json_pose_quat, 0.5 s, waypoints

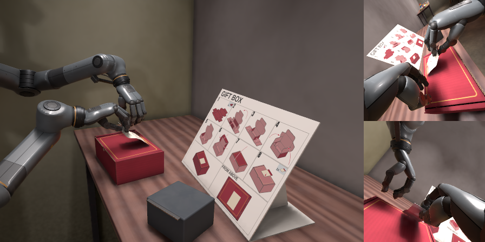R 574 -32 149, 68 3 -73, 73 -6 68, 0, tips 17 40 122, 24 52 125, 6 54 123, -13 48 120. L 632 76 134, -1 4 -100, -38 92 4, 20, tips 17 -28 123, 25 -65 124, 6 -65 124, -14 -66 121. Base. Camera 336 -851 429, 47 83 -29, 87 -49 2
{"right": {"position": [0.574, -0.032, 0.149], "rotation": [0.238, 0.674, 0.642, 0.276], "gripper": 0.000, "thumb": [0.017, 0.040, 0.122], "index": [0.024, 0.052, 0.125], "middle": [0.006, 0.054, 0.123], "ring": [-0.013, 0.048, 0.120]}, "left": {"position": [0.632, 0.076, 0.134], "rotation": [0.001, 0.194, -0.981, -0.019], "gripper": 0.020, "thumb": [0.017, -0.028, 0.123], "index": [0.025, -0.065, 0.124], "middle": [0.006, -0.065, 0.124], "ring": [-0.014, -0.066, 0.121]}, "base": [0.000, 0.000, 0.000]}

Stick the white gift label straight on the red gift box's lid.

{"right": {"position": [0.557, -0.033, 0.120], "rotation": [0.279, 0.655, 0.625, 0.319], "thumb": [0.020, 0.051, 0.118], "index": [0.023, 0.043, 0.121], "middle": [0.006, 0.050, 0.122], "ring": [-0.013, 0.049, 0.120]}, "left": {"position": [0.632, 0.063, 0.128], "gripper": 0.021, "middle": [0.006, -0.065, 0.125]}}
